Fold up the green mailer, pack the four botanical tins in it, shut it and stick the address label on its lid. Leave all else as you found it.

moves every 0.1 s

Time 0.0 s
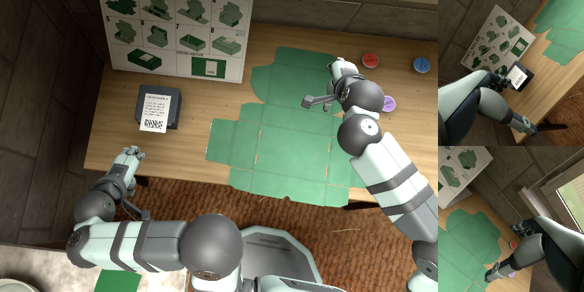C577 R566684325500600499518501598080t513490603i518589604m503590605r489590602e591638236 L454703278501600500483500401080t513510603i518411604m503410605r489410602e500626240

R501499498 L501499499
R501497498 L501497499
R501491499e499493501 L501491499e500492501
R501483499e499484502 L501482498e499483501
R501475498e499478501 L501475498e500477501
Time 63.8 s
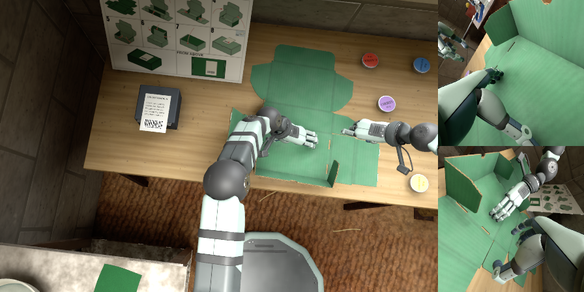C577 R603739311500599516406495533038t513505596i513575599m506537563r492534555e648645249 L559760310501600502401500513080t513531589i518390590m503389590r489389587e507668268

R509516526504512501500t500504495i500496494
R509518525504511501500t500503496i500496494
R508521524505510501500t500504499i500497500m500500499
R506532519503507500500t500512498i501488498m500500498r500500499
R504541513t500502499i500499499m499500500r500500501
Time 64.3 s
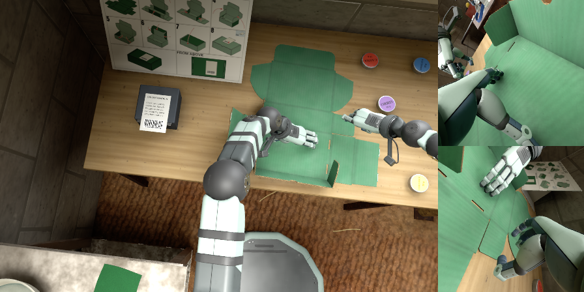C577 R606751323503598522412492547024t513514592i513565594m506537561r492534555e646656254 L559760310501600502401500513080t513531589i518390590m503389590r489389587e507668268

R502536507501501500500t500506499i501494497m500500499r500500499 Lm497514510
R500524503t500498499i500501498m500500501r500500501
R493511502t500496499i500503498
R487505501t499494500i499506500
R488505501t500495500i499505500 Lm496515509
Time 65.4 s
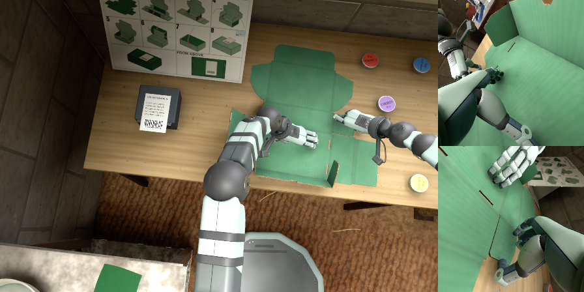C577 R604759325504597523413492548033t511507591i513569591m505537562r492534556e642664258 L560759310501600502401501513080t513531589i518390590m503390591r489389587e507668268

R497503499502498505500t505503499
R497501498504498509500t506503499
R497500498505498511500t506504499
R496498498505497512500
R495497498506497512500
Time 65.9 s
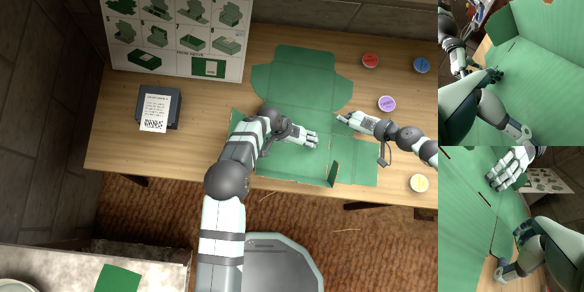C577 R604757325489595530413476544032t512508591i513569591m505537562r492534556e647668256 L560759310501600502401501513080t513531589i518390590m504390591r489389587e507668268

R494496498506497512500t506503499 Lm497512508
R493492498505497510500e512512492
R493488498504498508500e510505493 L497515497
R491485499504498507500t505504498 Lm496511508
R490485499503498507500
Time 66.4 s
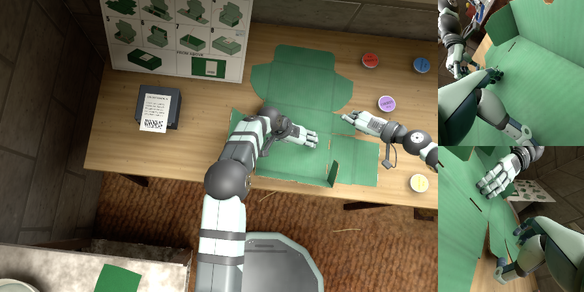C577 R604753325476590537416462538032t512508592i513569591m505537562r492534556e652672252 L560759310501600502401501513080t513531589i518390590m504390591r489389587e507667268

R487486499502498507500
R485486500502498506500t505504498
R484487501 Lm496510508
R481488502
R473490503498500499500
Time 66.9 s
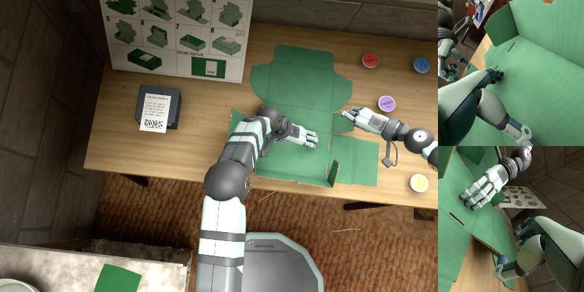C577 R599744325470587539418456535028t513512590i513569591m505537562r492534556e653669251 L559759310501600502401500512080t513531589i518390590m503390591r489389587e507668268

R468494504497501497500 Lm496510508
R476500504t503499499
R492498503
Rt499498500
Rt498497500
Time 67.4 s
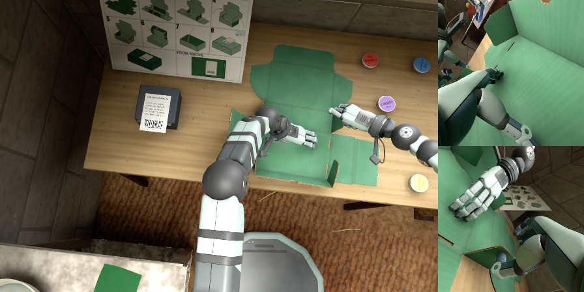C577 R591743326473589537417459537028t517512590i513569591m505537562r492534556e649666254 L559760310501600502401501513080t513531589i518390590m504388590r489389587e507668268

Rt497497500 Lm496513508
hold
Rt498498499
Rt498499499 Lm496513508
Rt498499499
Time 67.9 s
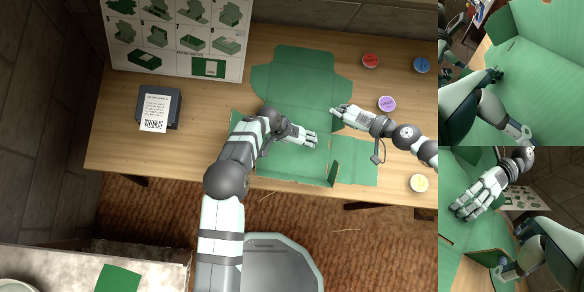C577 R591743326473589537417459537031t513509591i513569591m505537562r492534556e649666254 L559760310501600502401501513080t513531589i518390590m504389590r489389587e507668268

hold
hold
R485501504497501495500 Lm495512508
R471503507494502490500
R463508508493502487500
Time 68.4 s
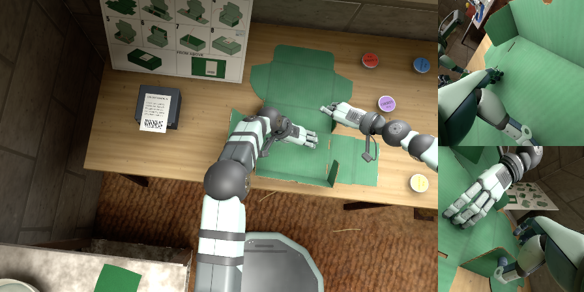C577 R584744327481593533414468541031t512509591i513569591m505537562r492534556e644663257 L559760310501600502401501513080t513531589i518390590m503390590r489389587e507668268

R466515508493503487500
R472520507494503489500 Lm496512509
R478524505494502491500
R486524503496501494500t501499499
R492520502
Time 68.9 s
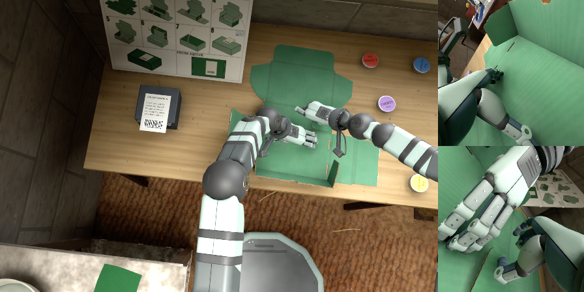C577 R572755330498597524412487545031t512509591i513569591m505537562r492534556e627664264 L559760310501600502401501513080t513531589i518390590m503388590r489389587e507668268

R498513501
R502502500501500501500e503505500
R511487498502500504500e519495494
R521472497504499507500 Lm496514509
R531467495507497511500t501499499 Lm496514509
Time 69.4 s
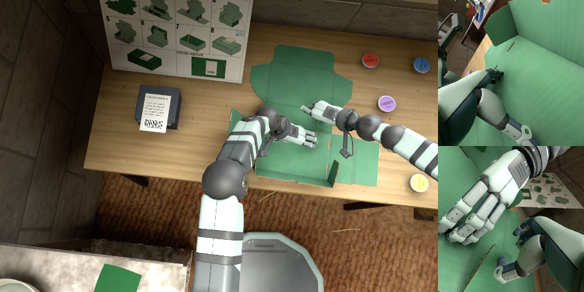C577 R577748329491595529413479544031t513509591i513569591m505537562r492534556e632663262 L559760310501600502401501513080t513531589i518390590m503388590r489389587e507668268

R535476493507496513500t500501500i500499500
R529490496505495506500t500503500i500498500
R516501499503494496500t500509499i501492498m500500498r500500498
R508505502502493491500t500502500i500497500m500499500r500501500
R507506502501493490500t501504500i500497501m500500501r500500501
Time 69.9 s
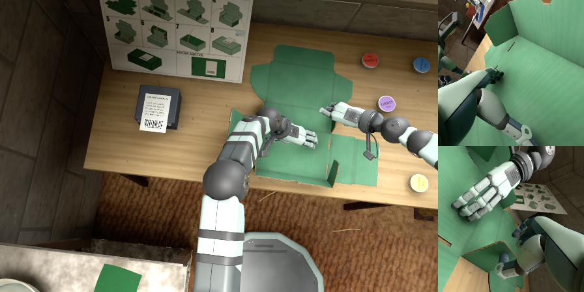C577 R587745327487593534410474534023t513515590i514564591m505537561r492534555e642661258 L559760310501600502401501513080t513531589i518390590m503389591r489389587e507668268

R508505502501493490500i500497500m500500501r500500501
R509505501501493489500t501509498i502490497m500500498r500500498
R509506501501493489500t500500499i500498500m499500500r500500499 Lm497514508
R508506501501494490500t500501500i500498501m500500501
R508506501501494490500t500500501i500499502m500500501r500500501
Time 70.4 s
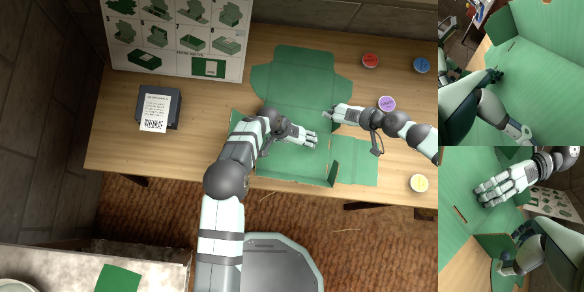C577 R591747328500593536403491522017t514518590i514559591m505536562r492534555e637658260 L559760310501600502401501513080t513531589i518390590m503389590r489389587e507668268

R507505501501494491500t500503501
R505503501501496494500t500502500i500498500
Rt501507498i501493497m500500498r500500499
Rt501500500i500500499m500501500r500500501 Lm496513509
R501501500t501502500i500500501m500500501
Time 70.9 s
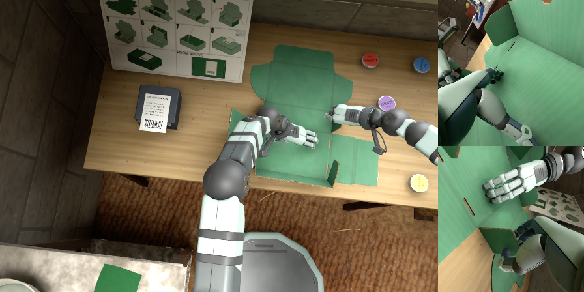C577 R593748328506593537401500516010t514522590i515555590m505537562r492534555e634656260 L559760310501600502401501513080t513531589i518390590m503389590r489389587e507668268

Rt500502501i500498502m500500501r500500501
hold
Rt500504500i501495500
Rt500504500i501494500
Ri500494500
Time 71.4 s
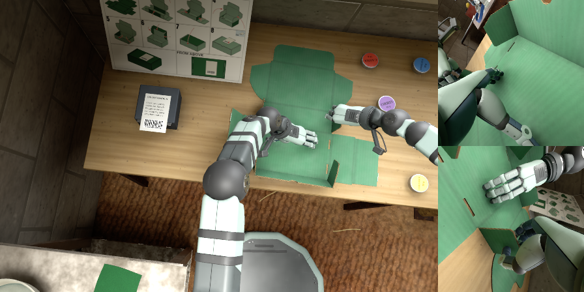C577 R593748328506593537401500516004t514527591i515550592m505536562r492534556e634656260 L559760310501600502401501513080t513531589i518390590m503389590r489389587e507668268

Rt500502500i500494500
Rt500497500i501494499
Rt501502498i501496497r500500499
Rt501512494i502489493m500500498r500500497
Rt503520488i504484487m500500497
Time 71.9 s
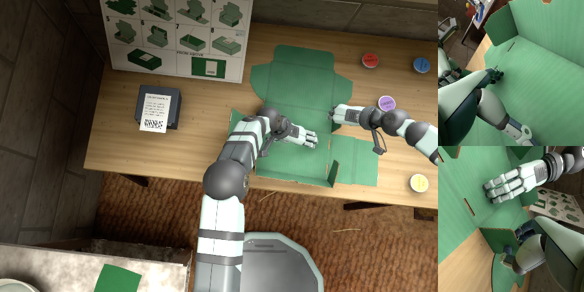C577 R593748328506593537401500516000t515529590i517541590m505537561r492534554e634656260 L559760310501600502401501513080t513531589i518390590m503389590r489389587e507668268

Rt503523485i504483485r500500497
R501500500t503522485m500500497
R500498495502500500500t504524484i505481484r500500498
R499494489503500499500i505481483m500500497r500500498
R498493485504500499500r500500498 Lm496514510
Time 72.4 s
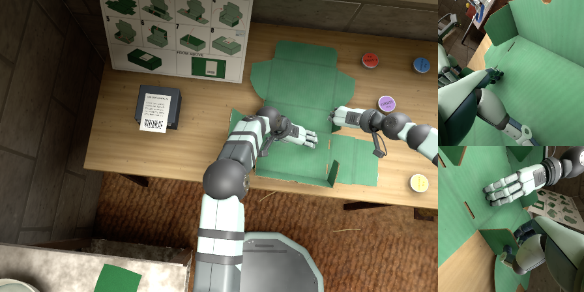C577 R593746326507591540401500516000t515530591i516541591m505538558r492534551e635654259 L559760310501600502401501513080t513531589i518390590m504389590r489389587e507667268

R498495483504500499500
R497497482504500499500t504523482i505481481m500500498r500500498
R497498480503500499500e508493494
R497501479503500499500 Lm496515509
R496503479503500499500t504524481m500500498r500501499
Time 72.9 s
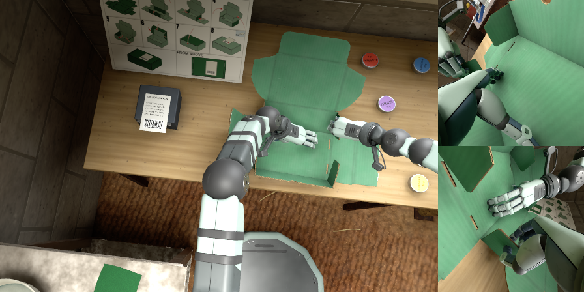C577 R592744318509587548401501517000t514530591i516541591m505539556r492534548e639648256 L559760310501600502401501513080t513531589i518390590m504389591r489389587e507667268

R496505480502501498500
R496507480502501498500
R496510481502500498500
R496513482502500499500r500501499
R496516484502501499500
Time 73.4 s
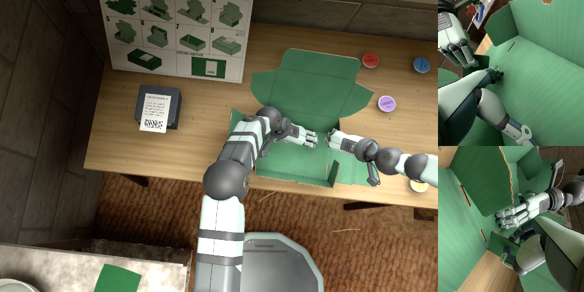C577 R590746310512583554402503518000t513529591i517540591m505540554r492536547e640647255 L559760310501600502401501513080t513531589i518390590m503389591r489389587e507668268

R497518487501501499500
R498520489501500499500
R499521491501500499500i505482484m500498500
R500517495 Lm497515508
hold
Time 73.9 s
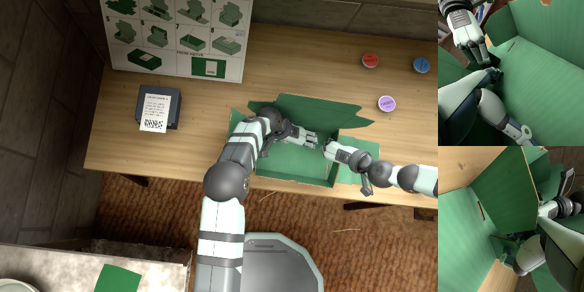C577 R588751306514581557402504519000t513528591i517539590m505540553r492536547e639651257 L559759310501600502401500513080t513531589i518390590m502389591r489389587e507668268

hold
hold
L498494498498499507500
L497473497498499506500m498514509
L498455498499499504500e494457495
L499447494500499500500m502492496
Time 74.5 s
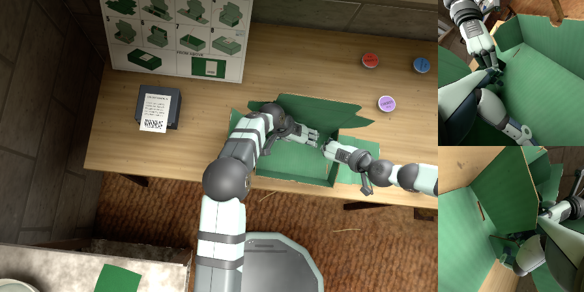C577 R588751306514581556402504519000t513528591i517539590m505540553r492536547e639650257 L559750309498600500401498512080t513531589i518390590m500403599r489389587e506658267

L497453483499500498500m503487493
L494462471499500498500m503489493
L492476460499500497500m501494496
L490489453499500496500
L490499450499500496500m500499499
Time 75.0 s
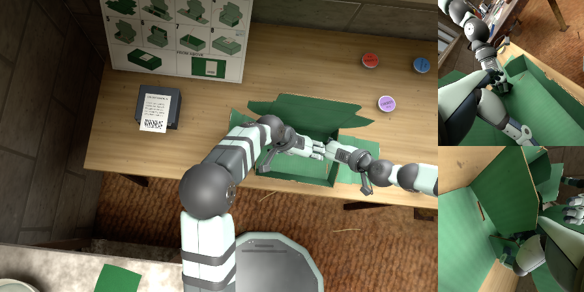C577 R588751306514581557402504519000t513528591i517539590m505540553r492536547e639651257 L556733293503600500401503511080t513531589i518390590m503389591r489389587e497637261

L490504449499500497500
L490507449499500497500
L491509452499500497500
L495506470
L498502489
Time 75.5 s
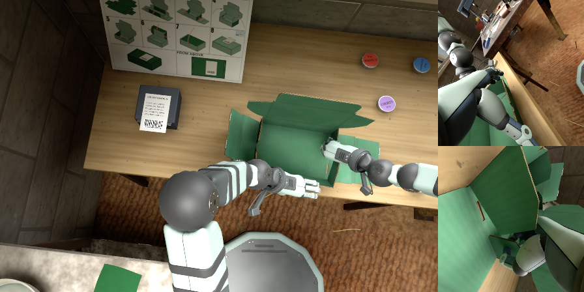C577 R588751306514581557402504519000t513528591i517539590m505540553r492536547e639651257 L552736269508600499401508511080t513531589i518390590m503389591r489389587e491631257

hold
hold
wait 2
L501501500
L501501501
L501501501
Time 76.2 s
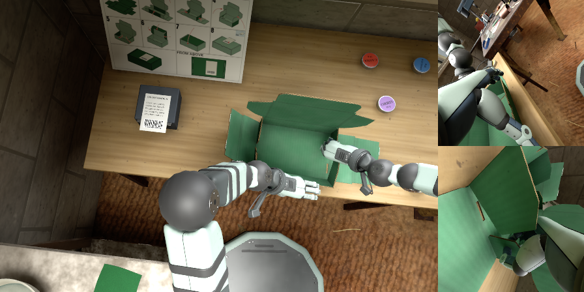C577 R588751307514581557402504519000t513528591i517539590m505540553r492536547e639651257 L552736269508600499401508511080t513531589i518390590m503389591r489389587e491631257

hold
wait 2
Li500501501
Lt500496504i500505505m500503503r500502502
Lt501490509i500513510m500510508r500507506
Lt502484512i500515511m500516512r500514511
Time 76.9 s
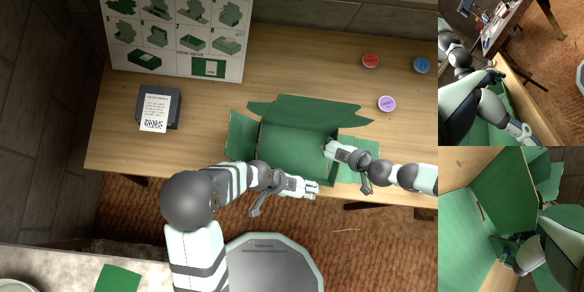C577 R588751307514581557402504519000t513528591i517539590m505540553r492536547e639651257 L552736269508600499401508511080t513527593i518395595m503393594r489391590e491632257

Lt501484510i500515509m500517511r500515511
Lt501489506i500510505m500512507
Lt499494503r500509505
hold
hold
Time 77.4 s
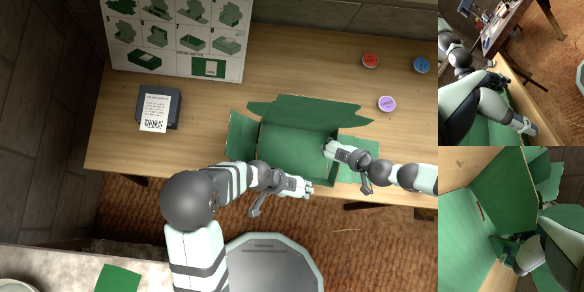C577 R588751307514581557402504519000t513528591i517539590m505540553r492536547e639651257 L552736269508600499401508511080t513511603i518410604m503410605r489409602e491632257

Rt504522486i503486488m500498500 L500512500t499497501i500503501r500504500
Rt504519489i503489491 L500523500t499495502i500505502m500502500r500502500
Rt503517491i502491493 L502526503m500505500r500504500
Rt503515492i502492494 L504522508500500499500t500496501i500505501r500504500
Rt503514493i502493495 L506512513t500497500m500504500r500504500
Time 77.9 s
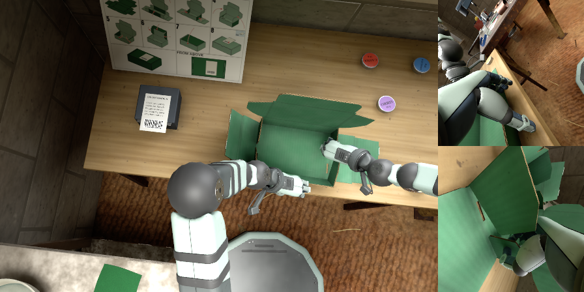C577 R588751307514581556402504519000t513527591i517539589m505539552r492536547e639651257 L553745271509600499401509511078t513506605i518416606m503414605r490414602e493640262

Rt502513494i501494496 L508502517t500497501i500499500m500500499r500504500
Ri501495497 L508497518t500492501i500501500m500502500
R502508498501500500500t503512495 L507496516t500487501i499505501m500503500
R502508498507500499500i501496497 L505497510t500486501i499507502m500504501
R502508497513500498500 Lt500490500i500505501m500504500r499500500
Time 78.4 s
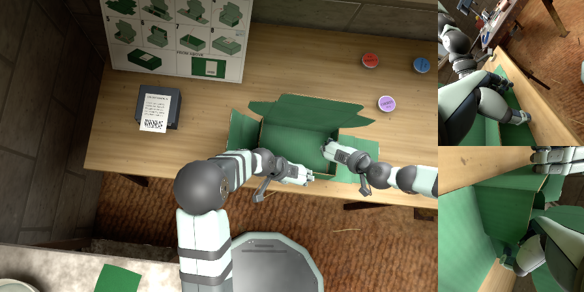C577 R588752307515577562402504520000t513527590i517539589m505539552r492536547e639652257 L556745278509600499401509511058t513491606i517422607m503419606r490419602e495642263

R502507497516500497500t503511496i501496498 Lt500493499i500505500m500503500
R502507497516500497500 Lm500502500
R502509497511500498500 Lt500515499i500495498m500499500
R502510497 Lt500516499
R502511498
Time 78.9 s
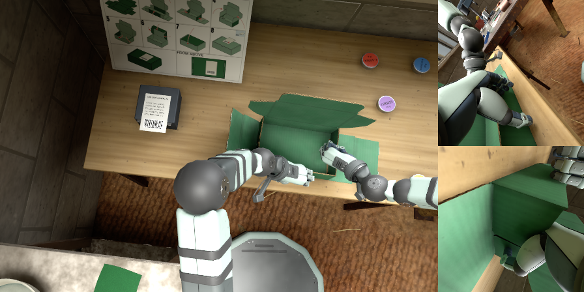C577 R589753307518564575402503520000t512527590i517539590m505539553r492536547e640659258 L556745278509600499401509511066t513499605i517421606m503420605r490420603e495642263

R501511498
Lr498499499
hold
Lr498498499
hold
Ri501495497 L497499500
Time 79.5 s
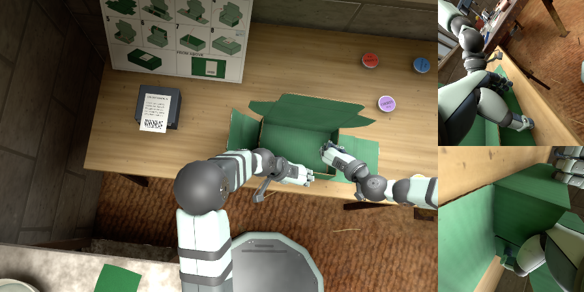C577 R589753307518565574402503521000t512527590i517539590m505539553r492536547e640660259 L556745278509600499401509511069t513502604i517420605m503420605r490420602e495642263

Rt504512495 L480495498
L461490497
Ri501494496 L450487495
L448487495t500499500r501501501e462487484
R502506499 L448489499500497494500m500501500
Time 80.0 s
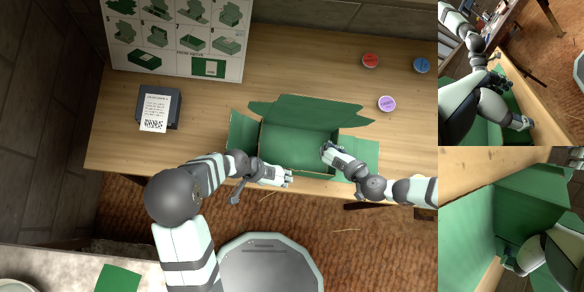C577 R589753307518565574402503521000t512527590i517539590m505539553r492536547e640660259 L537740277509600499401509511069t513502604i517420605m503419605r488418602e482636257

R501504499e504507499 L446491503500493488500i500501500r501502500
R501501500501500500500e503505499 L444492504500491485500
R501499500e503502499 L444492505500490485500t500499500i500501500m500501500
R501498500e500501500 L445493508500490485500t500495500i500502500m500501500r500501500
L446495512500491484500t500499500i500501500m500501500r500502500
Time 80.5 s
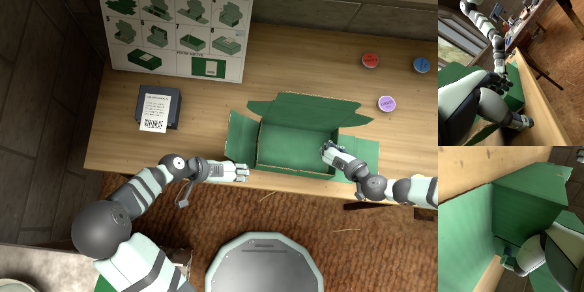C577 R589753307518565574402504521000t512527590i517539590m505539553r492536547e641659258 L512736279531595503405531497067t513500605i517421605m503421605r489420602e453643244

L448498516500491484500t500497500i500502500m500501500
L452501522500491486500t499500500m500502500
L467504533501494490500
L484506543501496495500i500501500r500501500
R501501500 L503508549500498498500m500501500
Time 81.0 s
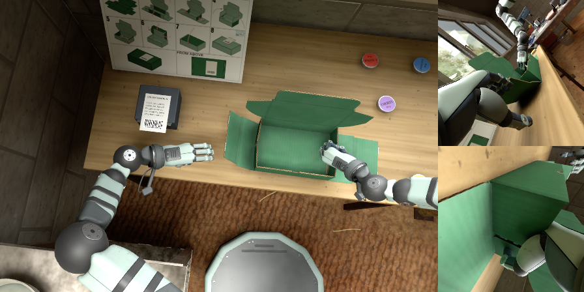C577 R589752307518564574402503521000t512528591i517539590m505538553r492536547e641659258 L489736295552585509416553485062t512498605i517423605m503423605r489422602e442664239

L517508548t500499500i500501500m500502500r500502500
L532511531t501496500i500502500m500501500
L544510512t500499500i500501500m500501500
L544498500
L537486496501500499500
